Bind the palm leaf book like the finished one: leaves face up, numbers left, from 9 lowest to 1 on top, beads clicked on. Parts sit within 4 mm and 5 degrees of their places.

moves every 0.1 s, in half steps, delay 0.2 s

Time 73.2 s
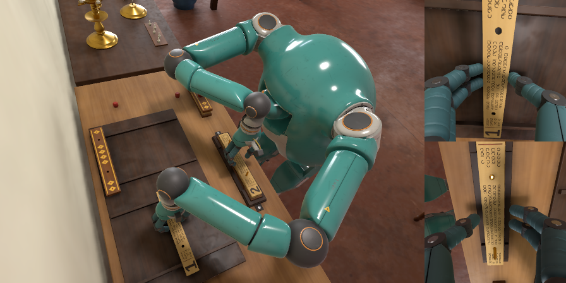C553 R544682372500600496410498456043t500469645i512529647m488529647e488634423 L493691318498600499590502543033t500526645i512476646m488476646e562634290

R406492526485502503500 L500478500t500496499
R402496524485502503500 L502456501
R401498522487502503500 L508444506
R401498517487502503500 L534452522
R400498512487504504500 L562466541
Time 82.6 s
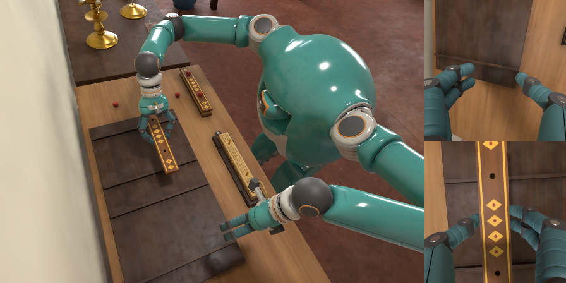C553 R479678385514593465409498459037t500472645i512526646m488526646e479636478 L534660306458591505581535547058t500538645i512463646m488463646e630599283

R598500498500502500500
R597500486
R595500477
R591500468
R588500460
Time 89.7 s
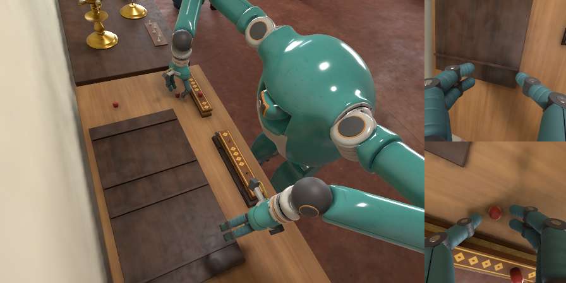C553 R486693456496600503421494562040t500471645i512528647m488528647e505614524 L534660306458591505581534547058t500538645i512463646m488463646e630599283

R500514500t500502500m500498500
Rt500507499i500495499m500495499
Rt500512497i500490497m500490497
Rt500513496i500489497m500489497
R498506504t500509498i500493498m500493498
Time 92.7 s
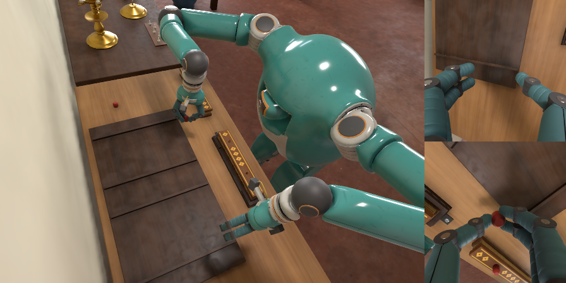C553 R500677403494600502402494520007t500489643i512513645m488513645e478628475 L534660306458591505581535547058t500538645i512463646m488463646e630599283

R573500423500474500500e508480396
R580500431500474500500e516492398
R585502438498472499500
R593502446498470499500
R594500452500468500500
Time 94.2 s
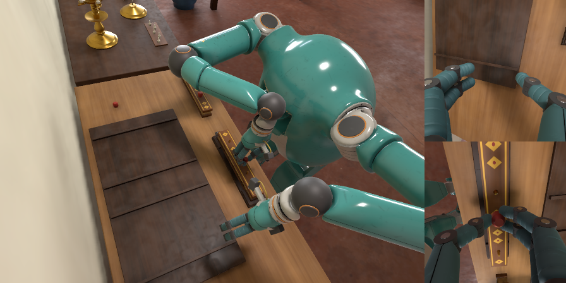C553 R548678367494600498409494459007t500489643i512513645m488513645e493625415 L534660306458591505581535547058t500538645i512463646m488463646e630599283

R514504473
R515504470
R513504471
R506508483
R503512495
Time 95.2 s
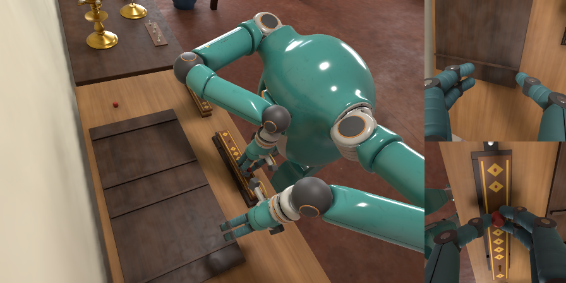C553 R551682360494600498409494459007t500489643i512513645m488513645e497626409 L534660306458591505581535547058t500538645i512463646m488463646e630599283

hold
hold
Rt500508497i500493498m500493498
Rt500499500i500499500m500499500
Rt500499500i500501500m500501500
Rt500498500i500503500m500503500
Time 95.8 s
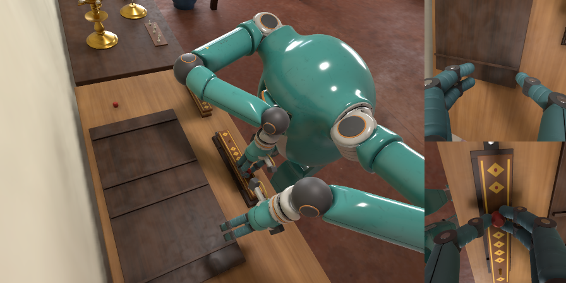C553 R551683360494600498409494459008t500488643i512514645m488514645e497628410 L534660306458591505581535547058t500538645i512463646m488463646e630599283

Rt500497500i500504500m500504500
hold
hold
Rt500496501i500502500m500502500
R500490500t500496502i500502501m500502501
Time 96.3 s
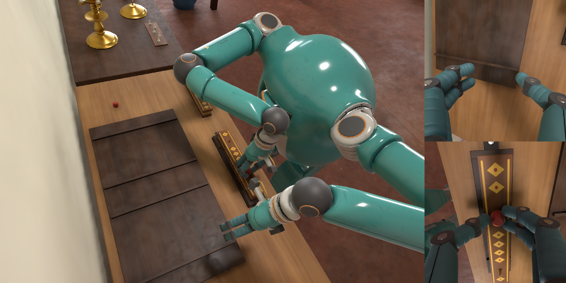C553 R551683360494600498409494459017t500484643i512518646m488518646e497628410 L534660306458591505581535547058t500538645i512463646m488463646e630599283

R502474501t500495502i500503501m500502501
R493466496m500502501
R476472490499500502500
R471488487498500504500t500498500
R476504490498500504500t500499500
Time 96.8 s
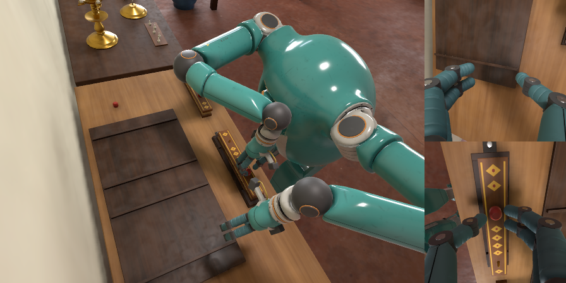C553 R548677359494600497409493459024t500479645i512521647m488520647e496624410 L535660306458591505581535547058t500538645i512463646m488463646e630599283

R488514494
R495516497
R496522498
R496528498t500499501
R495530497t500498502
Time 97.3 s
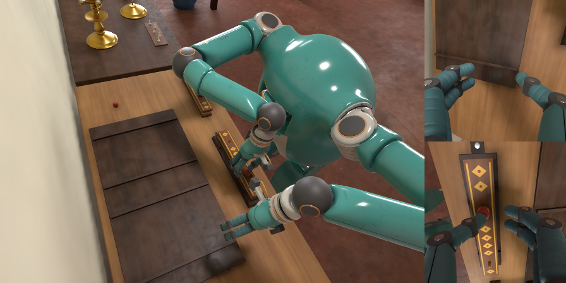C553 R546678358493600497409492459025t500479644i512521647m488521647e496624411 L535660306458591505581535547058t500538645i512463646m488463646e630599283

R495528497
Rt500496504
hold
Rt500495504
R493518496t500494504
R493504496t500493505
R504496502t500493504
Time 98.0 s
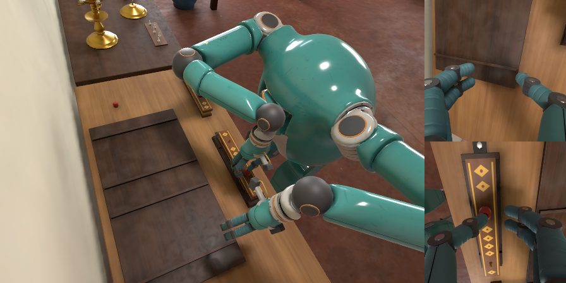C553 R546678358494600497409494459023t500481644i512521647m488521647e496625411 L535660306458591505581535547058t500538645i512463646m488463646e630599283

R522494509500500500500
R531502514t500496501
R522516509501500498500t500502498
R509528505t500504498
R502530501
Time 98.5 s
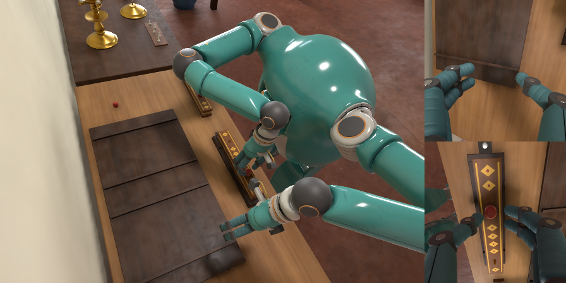C553 R550678359494600497409494459030t500474648i512521647m488521647e497625410 L535660306458591505581535547058t500538645i512463646m488463646e630599283

R500522500t500502499
hold
R500502500
hold
hold
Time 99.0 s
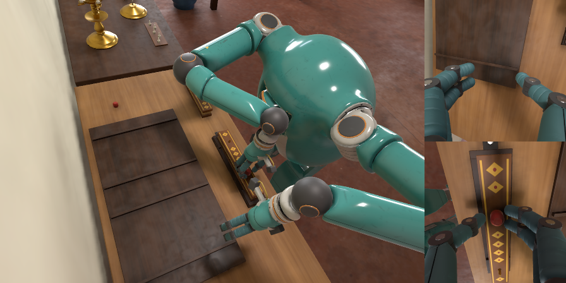C553 R550683360495600498409494459025t500478646i512521647m488521647e497627410 L534660306458591505581535547058t500538645i512463646m488463646e630599283

Rt500506500i500495500m500495500
hold
Ri500495500m500495500
Rt500506500i500495500m500495500
Rt500506500i500495500m500495500
Rt500501500i500495500m500495500
Rt500504498i500498499m500498499
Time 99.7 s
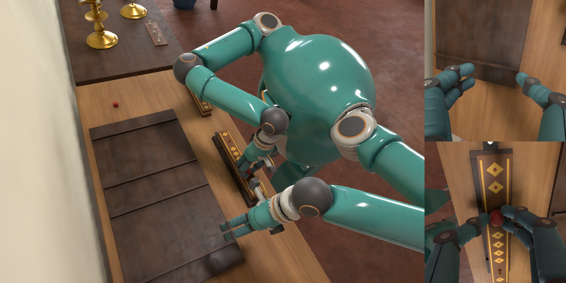C553 R550683360495600498409494459013t500484646i512515647m488515647e497627410 L534660306458591505581535547058t500538645i512463646m488463646e630599283

Rt500507497i500496498m500496498
Rt500508497m500496498
Rt500508497i500496498
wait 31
R500500500
hold
hold
hold
hold
hold
hold
hold
hold
R500498500
R500494500
R500492500
hold
hold
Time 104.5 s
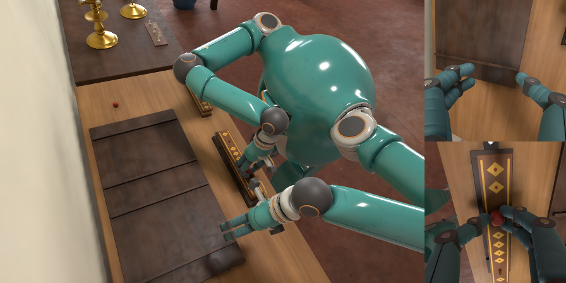C553 R550683360495600498409495459012t500485646i512514647m488514647e497627410 L534660306458591505581535547058t500538645i512463646m488463646e630599283

hold
Rm500495498
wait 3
R498504499m500496498
R498506499
R500504500
R500502500
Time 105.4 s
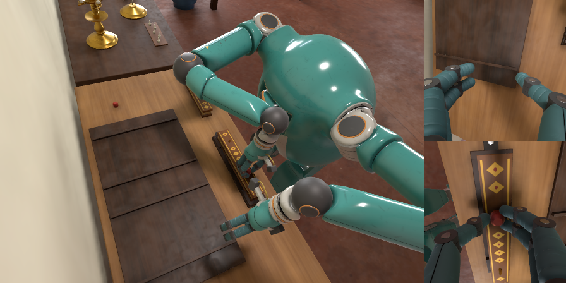C553 R550683360495600498409495459012t500485646i512514646m488514647e497627410 L535660306458591505581535547058t500538645i512463646m488463646e630599283

hold
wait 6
R498502499
Rt500505498i500498499m500498499
Rt500498499i500503500m500503500
R500496500t500493499i500507500m500507500
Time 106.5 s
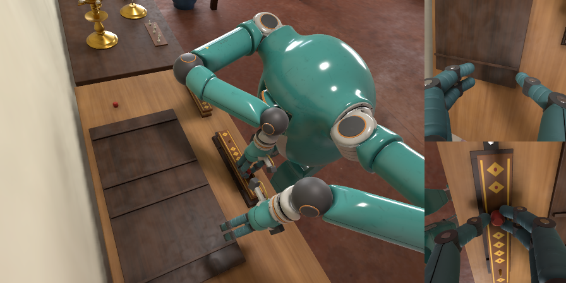C553 R550683360495600498409495459012t500485646i512514646m488514646e497628410 L535660306458591505581535547058t500538645i512463646m488463646e630599283

R500476500t500492500i500508500m500508500
R497456505t500493500
R473460527498502504500
R448476550495504504500
R430488563495506506500
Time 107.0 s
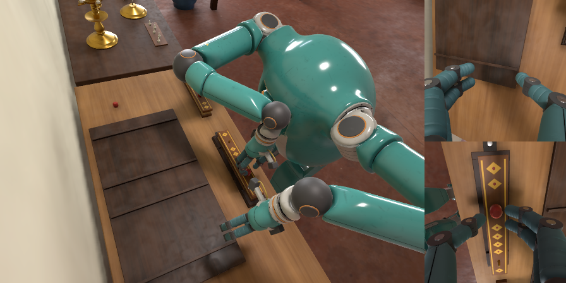C553 R549677361494600498409494459028t500477645i512522646m488522646e497625410 L535660306458591505581535547058t500538645i512463646m488463646e630599283

R425496567496506507500
R425500567496506507500
R424500565496506507500
R423498566496506507500
R423498566496506507500
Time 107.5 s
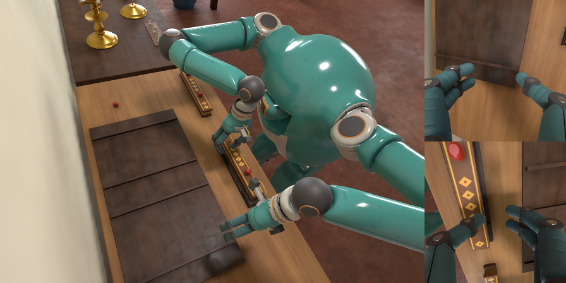C553 R530675378488599493407487465029t500476645i512523647m488523646e484623430 L534660306458591505581535547058t500538645i512463646m488463646e630599283

R423500568496506507500
R423500566496506507500
R422498566496506507500
R420498565496506507500
R419498562495506506500
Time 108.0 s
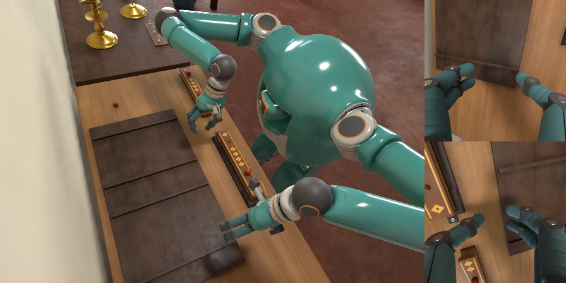C553 R508675396482598490407480471029t500476645i512523647m488523646e477622461 L534660306458591505581535547058t500538645i512463646m488463646e630599283

R416500558495506506500
R414500555496506507500
R413498552496506507500
R411498547496506507500
R410500544496506507500e530484556
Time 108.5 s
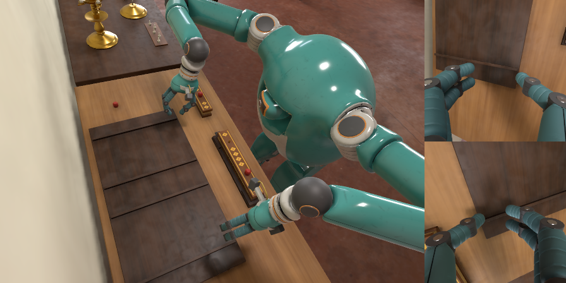C553 R485674413476596487406473477029t500476645i512523647m488523646e482620491 L534660306458591505581535547058t500538645i512463646m488463646e630599283

R408498539495508506500e526484545
R404498534495508506500e521488533
R403500531496506507500e514494521
R404500530495506509500e509504513
R405502528494506508500e506504510
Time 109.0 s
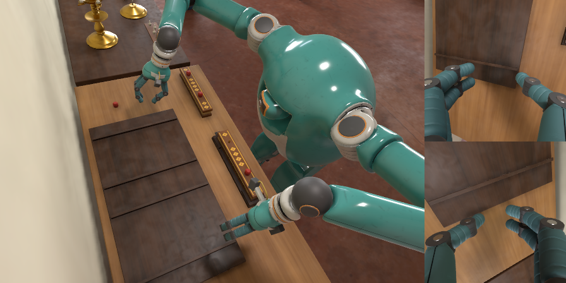C553 R459674424469594484407467484029t500476645i512523647m488523646e490616506 L534660306458591505581535547058t500538645i512463646m488463646e630599283

R405504528495506506500e501506503
R412520532495506506500
R428542531496506507500
R449540526
R469536518498502504500
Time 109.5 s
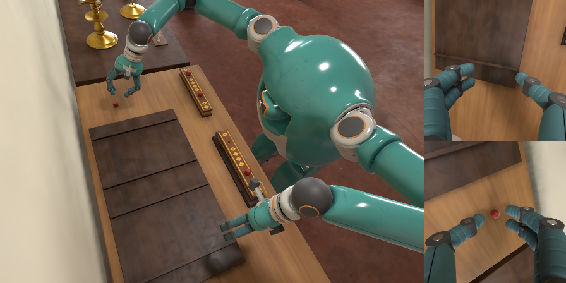C553 R432679433462591482409460492029t500476645i512523647m488523646e491619508 L534660306458591505581535547058t500538645i512463646m488463646e630599283

R486520511
hold
R500500500
hold
R500500500501500498500
R500504500504500493500
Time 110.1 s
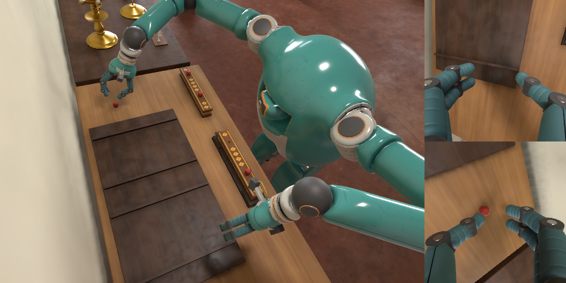C553 R428684435461590482409459493029t500476645i512523647m488523646e491621508 L535660306458591505581535547058t500538645i512463646m488463646e630599283

R499506497506500488500
R497510496510498480500
R496514498513498475500
R498516499516498472500
R499518497516498472500
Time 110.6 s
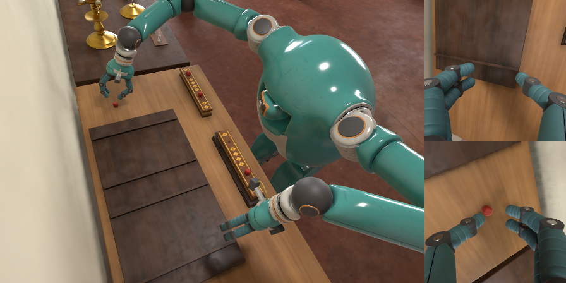C553 R428686435469594486406468491029t500476645i512523647m488523646e488622505 L535660306458591505581535547058t500538645i512463646m488463646e630599283

R499520497513498475500
R498524499511498479500
R498528499
R498532499
R499530502
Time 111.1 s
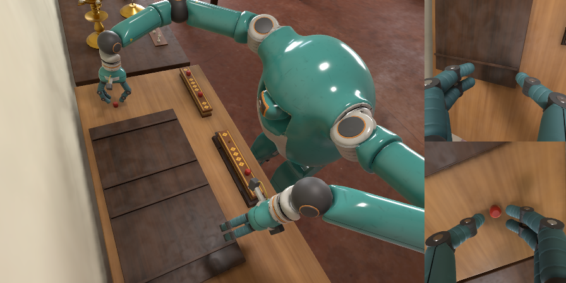C553 R428692435494600499401494486029t500476645i512523647m488523646e482627491 L534660306458591505581535547058t500538645i512463646m488463646e630599283

R500520500500500500500
R500510500
hold
Rt500500501
hold
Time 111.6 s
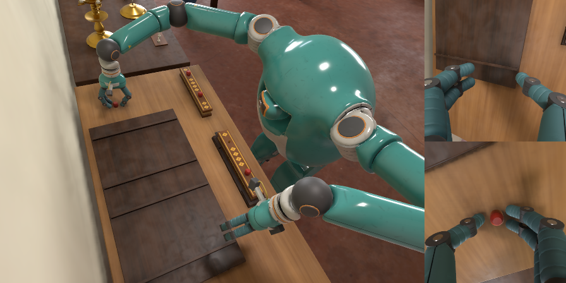C553 R428697435494600499401494486029t500476645i512523647m488523646e482629490 L535660306458591505581535547058t500538645i512463646m488463646e630599283

Rt500503501i500496500m500496500
R498502499t500504500i500495500
R498500499t500505500m500495500
Rt500505500i500495500m500495500
R500500500t500505500i500495500m500495500
Rt500505500i500495500m500495500
Rt500505500i500495500m500495500
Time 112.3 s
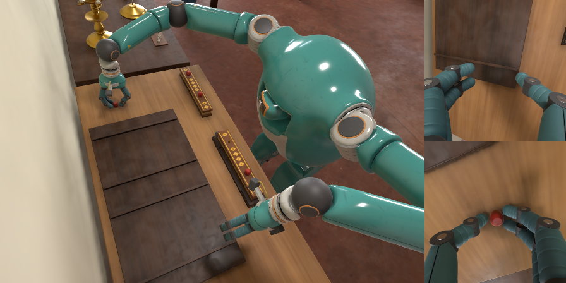C553 R428697435495600499401494486020t500481645i512518647m488518646e482629490 L534660306458591505581535547058t500538645i512463646m488463646e630599283

Rt500501500i500495500m500495500
R500498500t500507497i500495498m500495498
R500490500t500515493i500490495m500490495
R500476500t500522489i500486493m500486493
R500456500t500520490i500486493
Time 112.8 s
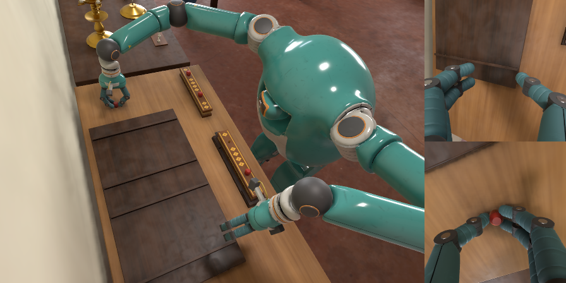C553 R428696435494600499401494486011t500485645i512513647m488513647e482628490 L534660306458591505581535547058t500538645i512463646m488463646e630599283

R504440500i500485494m500486494
R519426494500498500500
R538424488
R565450477500494500500i500484493
R587482470503492499500
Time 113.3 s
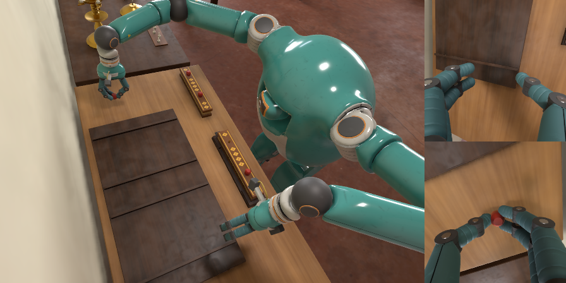C553 R431681434494600499401494485007t500488644i512513646m488512646e483621493 L534660306458591505581535547058t500538645i512463646m488463646e630599283

R596498466501492498500e508488515
R596502466500494500500
R599502465500494500500
R598504467501492498500
R596502466499492497500
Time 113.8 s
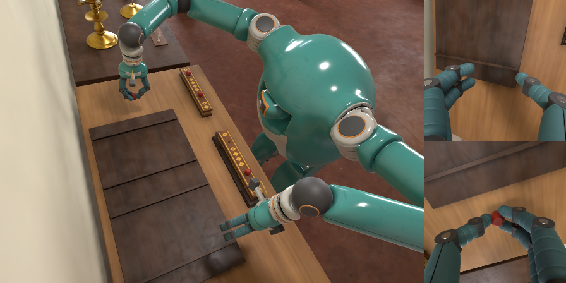C553 R455677426493600499402493479007t500488644i512512646m488512646e484619496 L534660306458591505581535547058t500538645i512463646m488463646e630599283

R597502464499492497500
R597502464501492498500
R596502466501492498500
R596502466500492500500e484502461
R596502466500494500500e483504446
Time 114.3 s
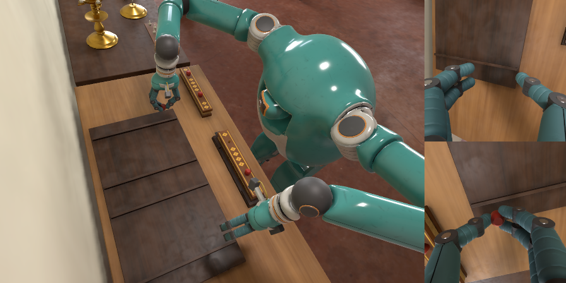C553 R479677417494600499404494472007t500488644i512512646m488512646e483620492 L534660306458591505581535547058t500538645i512463646m488463646e630599283

R597502464501494498500e481506436
R597504464499492497500
R597502464499492497500
R596502466501492498500
R596502466500492500500
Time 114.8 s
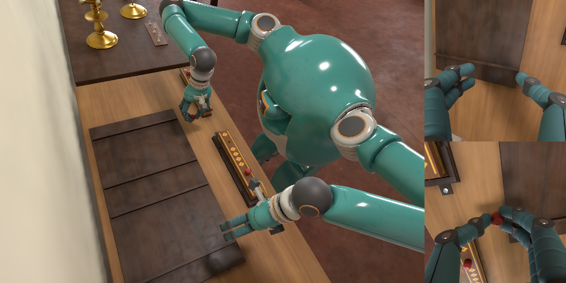C553 R509677406494600498407494465007t500488644i512512646m488512646e477622471 L534660306458591505581535547058t500538645i512463646m488463646e630599283

R590502469500494500500
R574502475501496498500
R550500481499496497500
R525500490
hold
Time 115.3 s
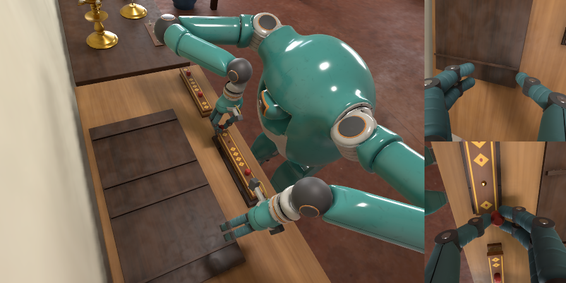C553 R530678399494600498409494460007t500488644i512512646m488512646e478623450 L535660306458591505581535547058t500538645i512463646m488463646e630599283

hold
hold
R507502486t500517492
R513502471
R515502467
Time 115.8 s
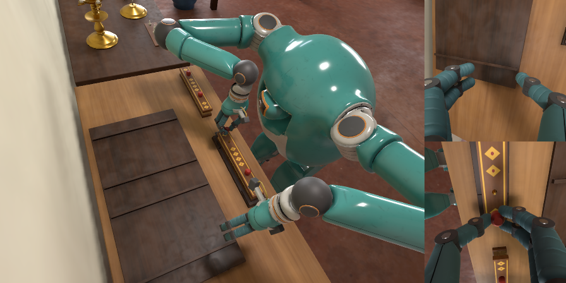C553 R534677398495600497409494459007t500488644i512512646m488512646e479624446 L534660306458591505581535547058t500538645i512463646m488463646e630599283

R515504471
R508508484
R501510494
R500514500
R499514502
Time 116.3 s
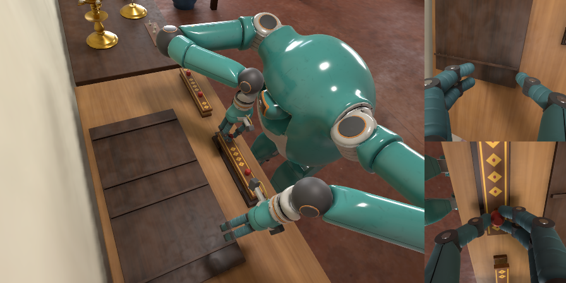C553 R537679391495600498409494459007t500488644i512512646m488512646e481625438 L535660306458591505581535547058t500538645i512463646m488463646e630599283

R500514500
R500514500
hold
hold
hold
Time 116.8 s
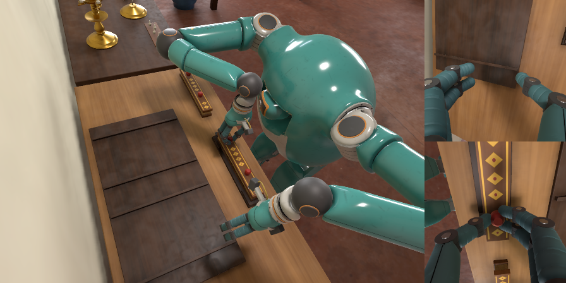C553 R537683391495600497409494459007t500488644i512512646m488512646e481627438 L534660306458591505581535547058t500538645i512463646m488463646e630599283

Rt500509497i500491497m500493498
Rt500499500i500499500m500499500
Rt500499500i500502500m500501500
Rt500498500i500503500m500503500
Rt500497500i500504500m500504500
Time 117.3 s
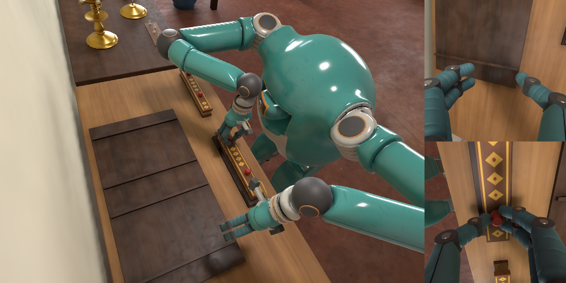C553 R537683391495600497409494459010t500486645i512513646m488513646e481627438 L534660306458591505581535547058t500538645i512463646m488463646e630599283

Rt500494500i500506500m500506500
Rt500494500i500506500m500506500
Ri500504500
hold
hold
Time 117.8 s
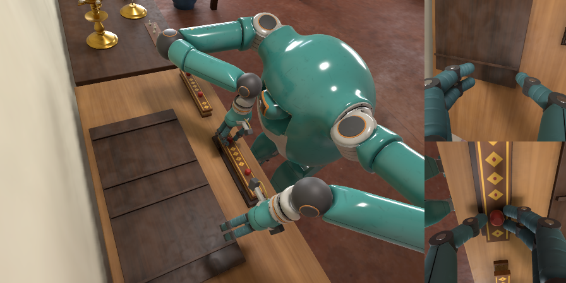C553 R537683391495600497409494459023t500480645i512520646m488519646e481627438 L534660306458591505581535547058t500538645i512463646m488463646e630599283

R500492500e501486498
R500474500
R493466496499500502500
R479472489498500504500
R473488486500500504500
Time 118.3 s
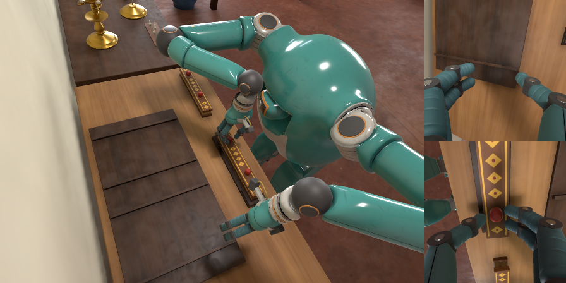C553 R537679391495600497409494459025t500478645i512521646m488521646e481625438 L534660306458591505581535547058t500538645i512463646m488463646e630599283

R478504491
R488514494499500502500
R495516497
R498520499t500499501
R496526498
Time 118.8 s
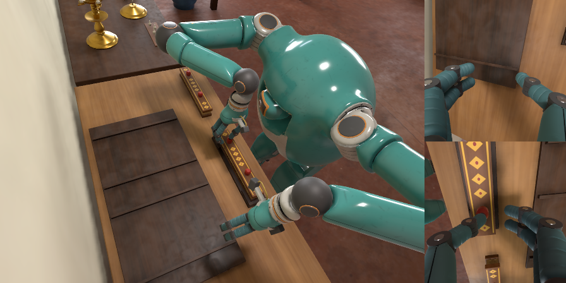C553 R532678388492600497409492459025t500479644i512521646m488521646e480623440 L535660306458591505581535547058t500538645i512463646m488463646e630599283

R496528498
Rt500496503
R493526496t500495504
Rt500494505
Rt500493505
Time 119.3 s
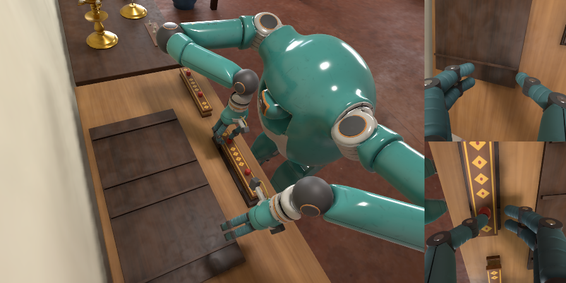C553 R533678389494600497409493458022t500481643i512521646m488521646e480623440 L535660306458591505581535547058t500538645i512463646m488463646e630599283

R493518496t500493505
R493502496t500492505
R504494502t500492505
R524494510500500500500
R533502515501500498500
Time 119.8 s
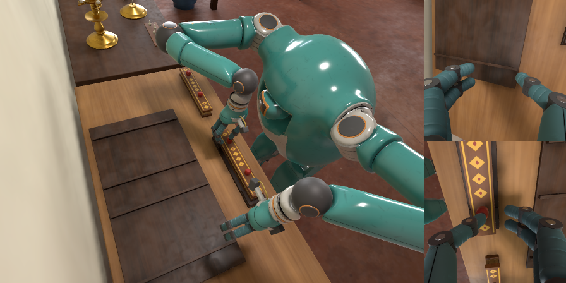C553 R532677388493600497409493459026t500477646i512521646m488521646e480623440 L534660306458591505581534547058t500538645i512463646m488463646e630599283

R522516509501500498500t500503498
R509528505t500505497
R502530501
R500522500
hold
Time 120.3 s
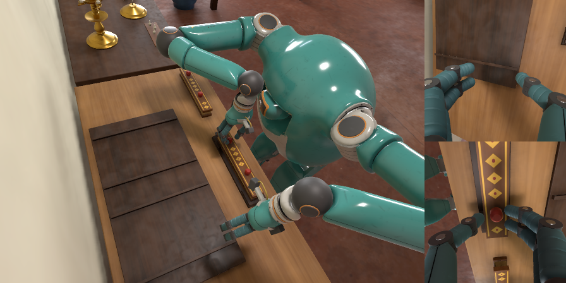C553 R537681391494600498409494459027t500477647i512521646m488521646e481625437 L534660306458591505581535547058t500538645i512463646m488463646e630599283

hold
hold
Rt500506499i500496500m500496500
hold
Ri500496500
Rt500505500i500496500m500496500
